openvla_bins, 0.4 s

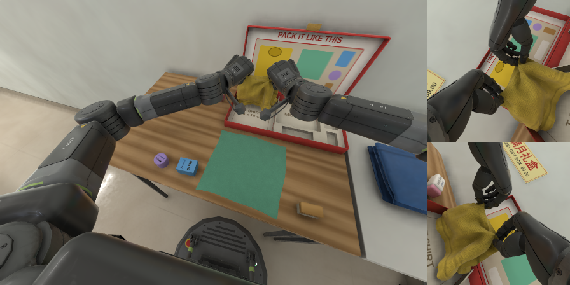R 221 -227 527, 26 -22 94, -47 -88 -8, 0, tips 16 44 122, 18 58 126, 5 57 125, -13 51 122, -28 52 109. L 119 -255 551, 27 -23 94, -65 67 35, 0, tips 15 -46 121, 20 -60 126, 4 -55 124, -12 -52 122, -28 -54 109. Base. Camera 455, -4 -55 -83

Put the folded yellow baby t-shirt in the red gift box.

124 142 120 128 129 127 0 128 128 128 128 128 128 128 128 128 128 128 128 128 128 128 123 142 120 128 128 128 0 128 128 128 128 128 128 128 128 128 128 128 128 128 128 128 128 128 128
